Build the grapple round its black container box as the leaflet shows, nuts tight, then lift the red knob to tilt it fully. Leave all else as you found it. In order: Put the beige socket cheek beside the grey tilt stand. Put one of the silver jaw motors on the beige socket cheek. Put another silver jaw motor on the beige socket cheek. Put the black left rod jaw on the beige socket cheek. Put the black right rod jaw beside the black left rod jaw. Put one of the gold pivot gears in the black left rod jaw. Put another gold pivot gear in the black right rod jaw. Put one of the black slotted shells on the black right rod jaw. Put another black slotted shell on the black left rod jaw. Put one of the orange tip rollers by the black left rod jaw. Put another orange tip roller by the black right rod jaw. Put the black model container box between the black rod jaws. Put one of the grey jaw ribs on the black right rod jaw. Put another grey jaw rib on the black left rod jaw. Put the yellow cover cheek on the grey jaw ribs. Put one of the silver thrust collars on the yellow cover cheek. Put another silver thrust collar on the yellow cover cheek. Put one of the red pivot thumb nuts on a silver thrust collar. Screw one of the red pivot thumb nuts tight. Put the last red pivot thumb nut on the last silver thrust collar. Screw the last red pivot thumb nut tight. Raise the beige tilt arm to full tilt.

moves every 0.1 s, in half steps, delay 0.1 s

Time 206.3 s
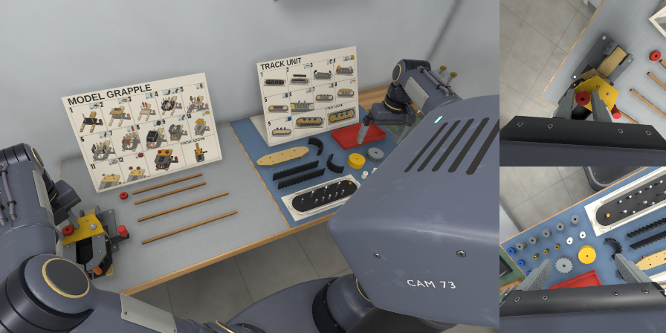C547 R612647418500600500400500494110e608579341 L402655338500600500530500596029e449587276

L502500498500390500500
L500500498500388500500
L500498498500386500500
L502498498500388500500
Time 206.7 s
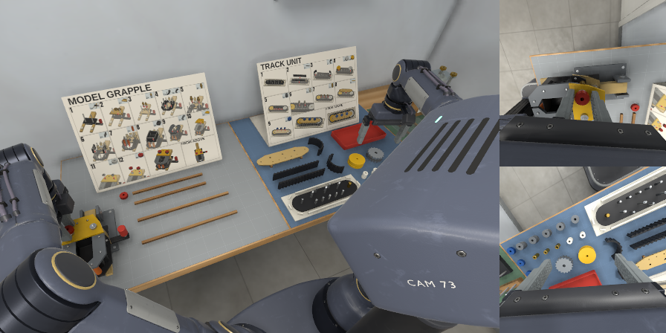C547 R612647418500600500400500494110e608579341 L402655338500600500447500585029e451586277

L502498498500388500500
L500498500500388500500
L500498500500386500500
L502498498500386500500
